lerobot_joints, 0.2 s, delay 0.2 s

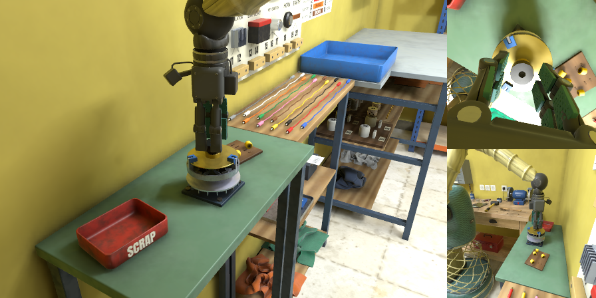R joints 153 -14 -10 99 21 -58 154, 746 -193 976, 1 0 -100, 19 -98 0, 48. Torso joints 447. Camera 473 424 1294, 33 -83 -46, -93 -37 -1
{"j1.pos": 153.4, "j2.pos": -14.2, "j3.pos": -10.5, "j4.pos": 98.7, "j5.pos": 20.7, "j6.pos": -57.9, "j7.pos": 154.3, "grip.pos": 43, "t1.pos": 446.8}

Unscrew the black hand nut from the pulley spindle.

{"j1.pos": 153.0, "j2.pos": -14.0, "j3.pos": -10.2, "j4.pos": 99.1, "j5.pos": 20.7, "j6.pos": -56.8, "j7.pos": 154.3, "grip.pos": 43, "t1.pos": 446.4}
